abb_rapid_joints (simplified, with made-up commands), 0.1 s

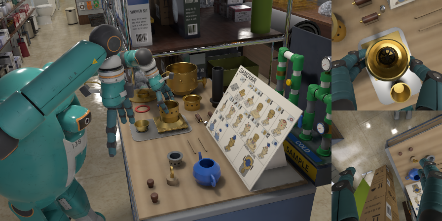R joints 109 80 -61 97 114 -115 -42, 410 -298 314, 0 0 -100, 0 100 0, 126, tips 0 -75 146, 12 74 147, -12 74 147. L joints 56 71 -28 127 -108 96 -33, 446 258 111, 38 -3 -92, -5 -100 1, 76, tips 0 49 146, 12 -44 146, -12 -44 147. Torso joints 476. Base. Camera 644 -956 727, -15 87 -46, 99 14 -7
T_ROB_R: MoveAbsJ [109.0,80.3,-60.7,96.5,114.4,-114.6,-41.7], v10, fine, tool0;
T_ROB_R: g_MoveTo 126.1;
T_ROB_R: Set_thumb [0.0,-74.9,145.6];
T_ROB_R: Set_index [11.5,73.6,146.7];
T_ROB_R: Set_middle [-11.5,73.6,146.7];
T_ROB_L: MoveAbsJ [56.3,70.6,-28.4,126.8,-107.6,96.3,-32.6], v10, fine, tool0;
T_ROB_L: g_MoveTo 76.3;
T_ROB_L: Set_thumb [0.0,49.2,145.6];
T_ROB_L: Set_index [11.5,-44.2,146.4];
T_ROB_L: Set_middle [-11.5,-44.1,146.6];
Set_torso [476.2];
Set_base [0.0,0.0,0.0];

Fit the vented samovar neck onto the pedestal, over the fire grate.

T_ROB_L: MoveAbsJ [54.5,70.3,-29.2,127.0,-109.5,94.8,-32.7], v80, fine, tool0;
T_ROB_L: g_MoveTo 61.5;
T_ROB_L: Set_thumb [0.0,30.5,144.6];
T_ROB_L: Set_index [11.5,-29.9,145.4];
T_ROB_L: Set_middle [-11.5,-30.0,145.6];
Set_base [-0.1,0.1,0.0];
